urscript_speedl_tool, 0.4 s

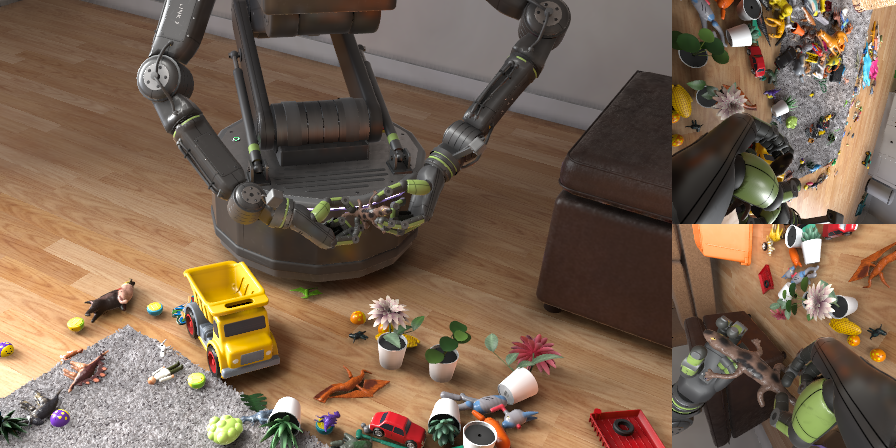R 75 821 1352, 86 -18 47, 43 75 -50, 2, tips 18 33 107, 19 56 108, 6 45 63, -10 42 56, -22 41 51. L 112 763 1274, -93 -1 -36, -19 -84 50, 26, tips 15 -26 125, 23 -67 126, 6 -67 126, -10 -40 66, -22 -39 59. Camera 1119, 2 53 85, 100 -3 0

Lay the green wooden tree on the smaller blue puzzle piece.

speedl(in_tool([0.000, 0.000, 0.000, 0.00, 0.00, 0.00]), a=5) # right
rq_move(255) # right
set_thumb([0.000, 0.000, 0.000]) # right
set_index([0.000, 0.000, 0.000]) # right
set_middle([0.000, 0.000, 0.000]) # right
set_ring([0.000, 0.000, 0.000]) # right
set_little([0.000, 0.000, 0.000]) # right
speedl(in_tool([-0.016, -0.005, -0.023, 0.18, 0.14, -0.03]), a=5) # left
rq_move(185) # left
set_thumb([0.000, 0.000, 0.000]) # left
set_index([0.000, 0.000, 0.000]) # left
set_middle([0.000, 0.000, 0.000]) # left
set_ring([0.000, 0.000, 0.000]) # left
set_little([0.000, 0.000, 0.000]) # left
